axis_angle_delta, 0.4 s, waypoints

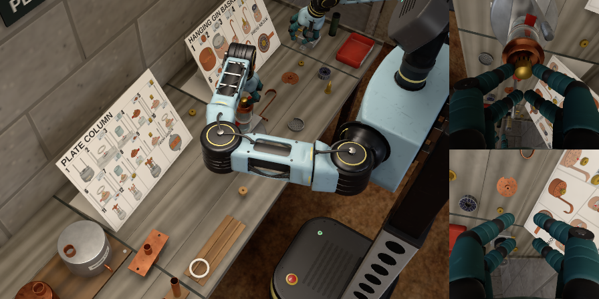R 471 -351 241, 32 -9 -94, 87 41 26, 22, tips 19 -19 131, 19 19 131, -19 19 131, -19 -19 131. L 473 -8 255, 7 -27 -96, 97 25 0, 19, tips 18 17 131, 19 -19 131, -19 -8 128, -19 8 128. Base. Camera -19 843 1358, 32 -48 -82, -83 -56 0

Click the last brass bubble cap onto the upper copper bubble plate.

right position: 0.0 0.0 0.0; gripper: 2.2; thumb: 0.0 0.0 0.0; index: 0.0 0.0 0.0; middle: 0.0 0.0 0.0; ring: 0.0 0.0 0.0
left position: 0.0 0.0 0.1; gripper: 2.6; thumb: 0.0 0.5 0.0; index: 0.0 -0.2 0.1; middle: 0.0 -1.1 0.2; ring: 0.0 1.2 0.2
base: 0.0 0.0 0.0
